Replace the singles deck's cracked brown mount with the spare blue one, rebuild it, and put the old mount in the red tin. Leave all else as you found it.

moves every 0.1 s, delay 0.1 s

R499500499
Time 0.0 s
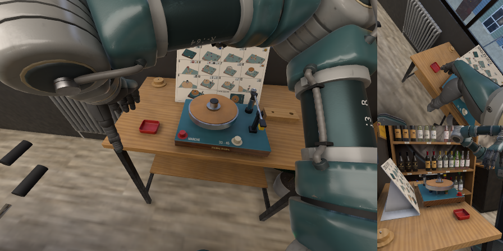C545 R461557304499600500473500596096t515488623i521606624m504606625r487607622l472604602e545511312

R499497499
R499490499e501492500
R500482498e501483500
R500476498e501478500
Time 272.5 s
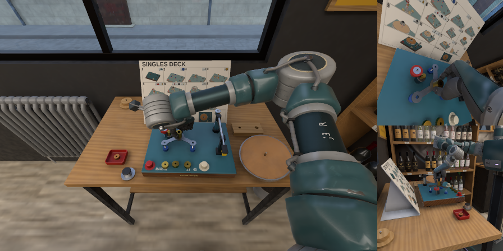C545 R489608343501600500543499590006t516531625i515561626m507545563r490543556l478542551e558542322

hold
hold
hold
R500500499
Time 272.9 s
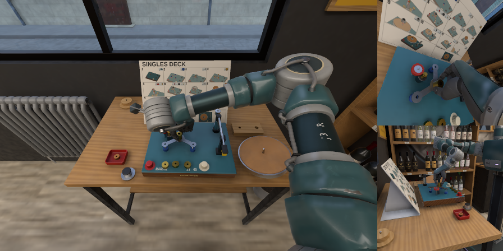C545 R489609343502600500543499590006t516531625i515561626m507545563r490543556l478542551e558542322

R500501499
R499502499
R499502499
R499503499
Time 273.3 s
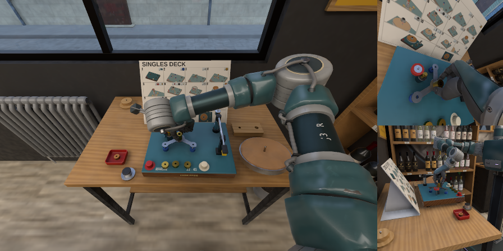C545 R489610343502600500543499590006t516531625i515561626m507545563r490543556l478542551e558542322

R499503498
R499504498
R500504499
R500504499
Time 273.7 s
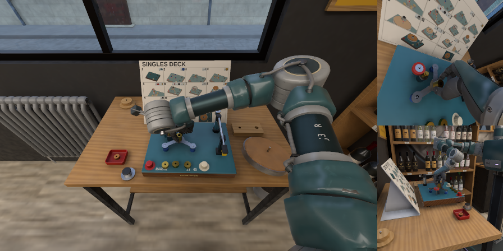C545 R489612343502600500543499590006t516531625i515561626m507545563r490543556l478542551e558544322

R500503499
R499504499
R499504499
R500503499
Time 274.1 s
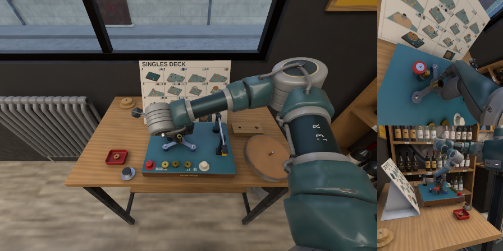C545 R489614343502600500543499590006t516532625i515561626m507545563r490543556l478542551e557545322

R500502498
R499499499
hold
hold
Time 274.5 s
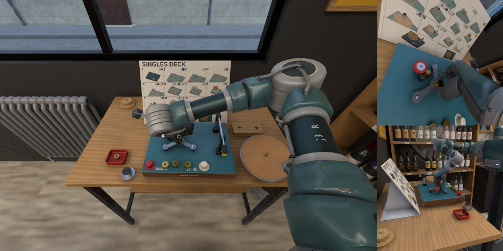C545 R489614343502600500543499590006t516532625i515561626m507545563r490543556l478542551e557545322

hold
hold
hold
hold
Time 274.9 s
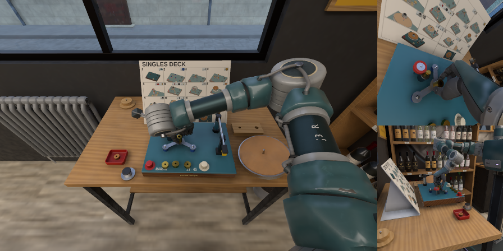C545 R489614343502600500543499590006t516532625i515561626m507545563r490543556l478542551e557545322

hold
hold
hold
hold
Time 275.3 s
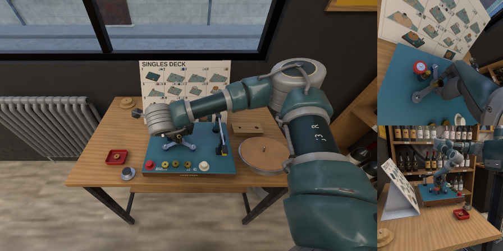C545 R489614343502600500543499590006t516532625i515562626m507545563r490543556l478542551e557545322

hold
hold
hold
Rt500516495
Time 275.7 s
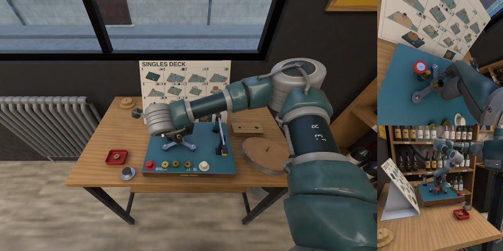C545 R489614343502600500543499590006t516532625i515562626m507545563r490543556l478542551e557545322

hold
hold
hold
hold
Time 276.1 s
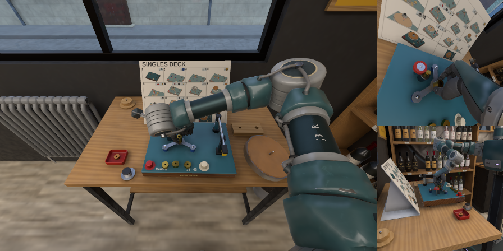C545 R489614343502600500543499590006t515532625i515562626m507545563r490543556l478542551e557545322

hold
hold
hold
hold
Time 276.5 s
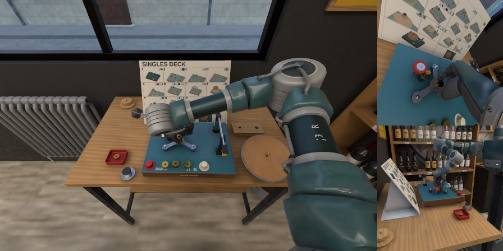C545 R489614343502600500543499590006t515532625i515562626m507545563r490543556l478542551e557545322

hold
hold
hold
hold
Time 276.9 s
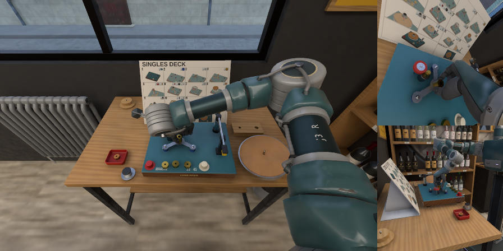C545 R489614343502600500543499590006t515532625i515562626m507545563r490543556l478542551e557545322

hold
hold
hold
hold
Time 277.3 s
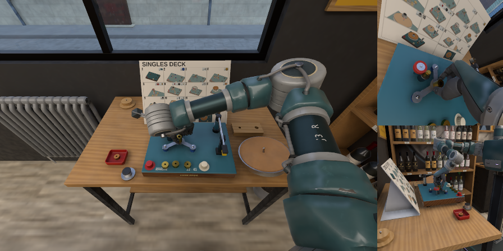C545 R489614343502600500543499590006t515532625i515562626m507545563r490543556l478542551e557545322

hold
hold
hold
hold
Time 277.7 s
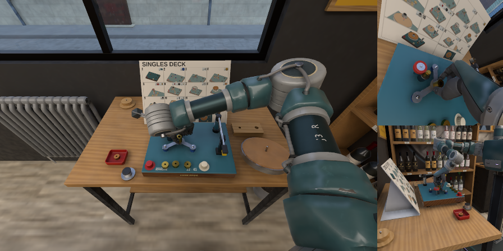C545 R489614343502600500543499590006t515532625i515562626m507545563r490543556l478542551e557545322

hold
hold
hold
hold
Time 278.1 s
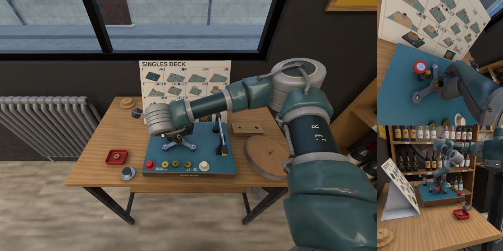C545 R489614343502600500543499590006t515532625i515562626m507545563r490543556l478542551e557545322

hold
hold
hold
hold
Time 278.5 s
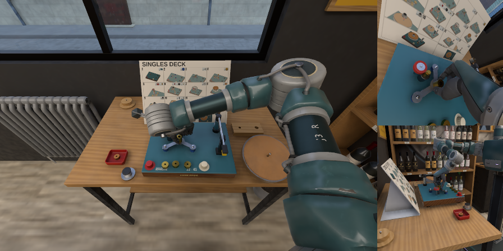C545 R489614343502600500543499590006t515532625i515562626m507545563r490543556l478542551e557545322

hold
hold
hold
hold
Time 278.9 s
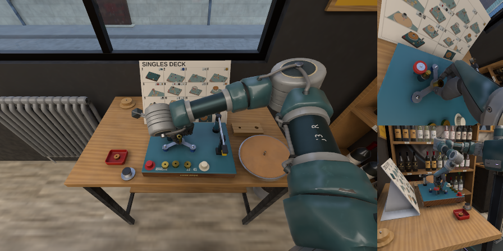C545 R489614343502600500543499590006t515532625i515562626m507545563r490543556l478542551e557545322

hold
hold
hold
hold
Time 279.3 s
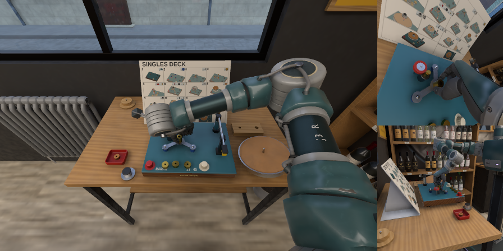C545 R489614343502600500543499590006t515532625i515562626m507545563r490543556l478542551e557545322

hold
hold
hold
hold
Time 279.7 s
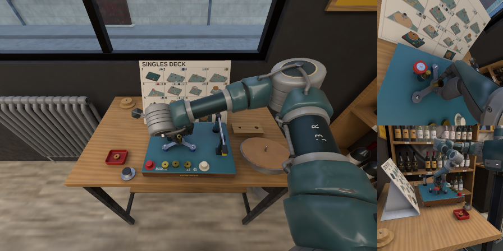C545 R489614343502600500543499590006t515532625i515562626m507545563r490543556l478542551e557545322

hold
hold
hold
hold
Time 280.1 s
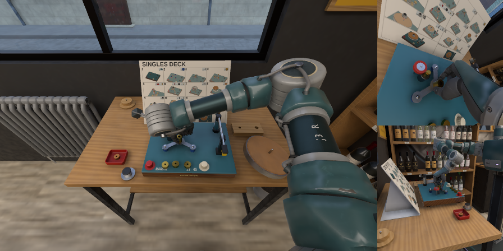C545 R489614343502600500543499590006t515532625i515562626m507545563r490543556l478542551e557545322

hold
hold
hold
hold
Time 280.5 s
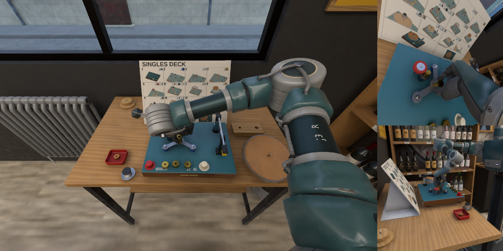C545 R489614343502600500543499590006t515532625i515562626m507545563r490543556l478542551e557545322

R500499498
R501498497
R500499498
R500501499
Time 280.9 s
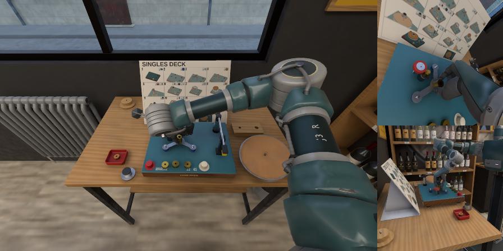C545 R489614343502600500543499590006t515532625i515562626m507545563r490543556l478542551e558544322

R500502499
hold
R500501499
hold
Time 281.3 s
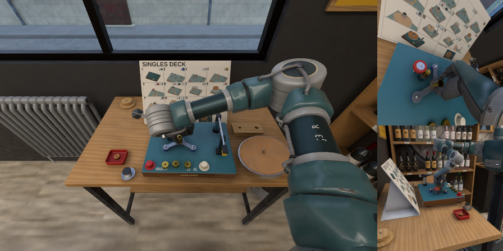C545 R489614343502600501543499590006t515532625i515562626m507545563r490543556l478542551e558545322

hold
hold
hold
hold
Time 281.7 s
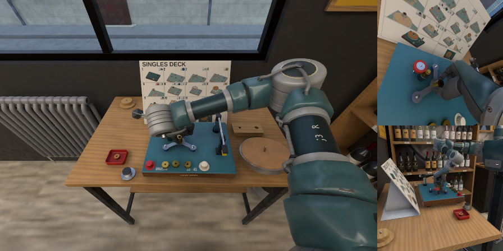C545 R489614343502600500543499590006t515532625i515561626m507545563r490543556l478542551e558545322

hold
hold
hold
hold
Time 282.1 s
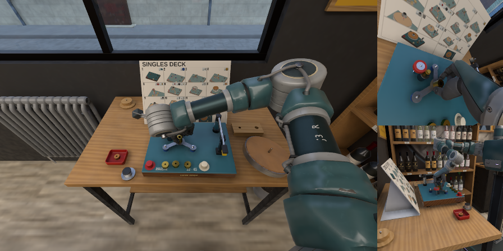C545 R489614343502600500543499590006t515532625i515561626m507545563r490543556l478542551e558545322

hold
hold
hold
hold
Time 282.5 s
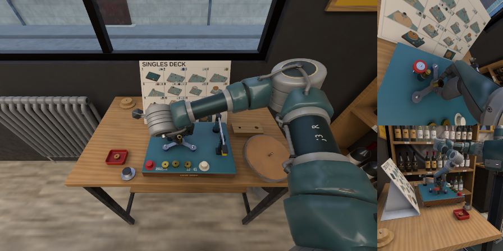C545 R489614343502600500543499590006t515532625i515561626m507545563r490543556l478542551e558545322

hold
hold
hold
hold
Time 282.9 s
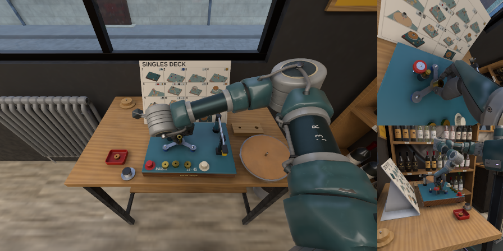C545 R489614343502600500543499590006t515532625i515561626m507545563r490543556l478542551e558545322

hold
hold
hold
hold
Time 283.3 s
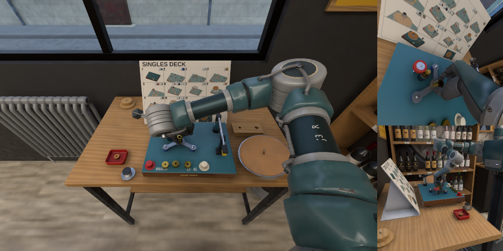C545 R489614343502600500543499590006t515532625i515561626m507545563r490543556l478542551e558545322

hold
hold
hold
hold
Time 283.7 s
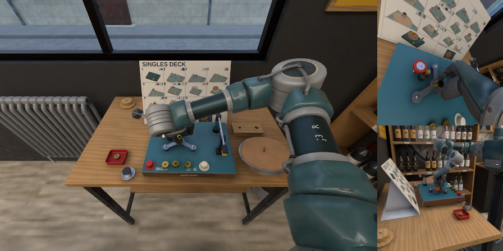C545 R489614343502600500543499590006t515532625i515561626m507545563r490543556l478542551e558545322

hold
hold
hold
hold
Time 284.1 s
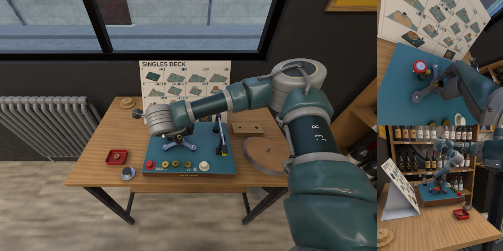C545 R489614343502600500543499590006t515532625i515561626m507545563r490543556l478542551e558545322

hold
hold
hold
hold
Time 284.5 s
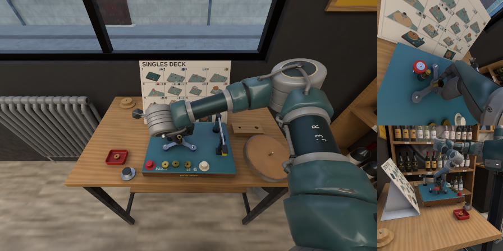C545 R489614343502600500543499590006t515532625i515561626m507545563r490543556l478542551e558545322

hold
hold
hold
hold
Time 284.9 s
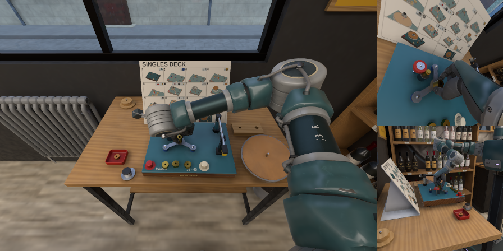C545 R489614343502600500543499590006t515532625i515561626m507545563r490543556l478542551e558545322

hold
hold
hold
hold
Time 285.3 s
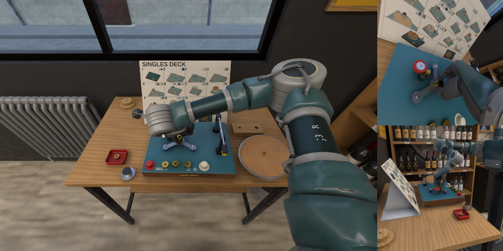C545 R489614343502600500543499590006t515532625i515561626m507545563r490543556l478542551e558545322

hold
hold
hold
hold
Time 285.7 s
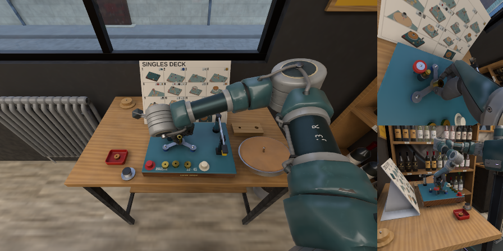C545 R489614343502600500543499590006t515532625i515561626m507545563r490543556l478542551e558545322

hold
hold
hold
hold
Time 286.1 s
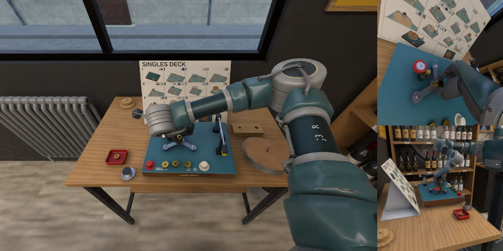C545 R489614343502600500543499590006t515532625i515561626m507545563r490543556l478542551e558545322

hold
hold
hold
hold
